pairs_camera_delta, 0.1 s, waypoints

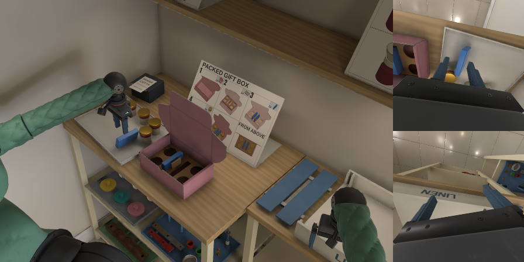R 400 351 1271, -1 76 65, -94 -23 26, 110. L -297 -13 1705, 0 76 65, -67 -48 57, 43. Base. Camera 1225, 0 -76 -65

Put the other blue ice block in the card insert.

R: position x=+0 y=+0 z=+0 rotation rx=+0.1 ry=+0.1 rz=+0.0 | L: position x=-25 y=-5 z=+22 rotation rx=+0.0 ry=+0.3 rz=+0.4 grip=+3 | base forward=+0 left=+0 turn_left=+0.0
